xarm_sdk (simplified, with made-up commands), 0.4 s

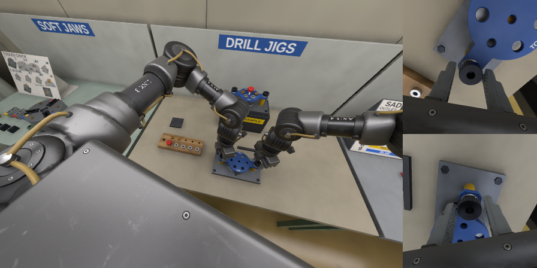R 479 -83 106, -1 0 -100, -76 -65 1, 40. L 436 84 108, 0 -1 -100, -77 -64 0, 40. Base. Head 28 54. Camera 115 35 711, 52 28 -81, 47 -88 0
right.set_servo_cartesian([479.3, -82.5, 105.8, 179.6, 0.0, -49.8])
right.set_gripper_position(310)
left.set_servo_cartesian([436.0, 83.9, 107.5, 179.7, -0.5, -50.4])
left.set_gripper_position(309)
base.move(0.0, 0.0, 0.0)
head.move(28.0, 54.0)

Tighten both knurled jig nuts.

right.set_servo_cartesian([479.4, -82.3, 105.7, 179.6, 0.0, 0.5])
left.set_servo_cartesian([435.2, 83.8, 106.6, 179.7, -0.3, 3.2])
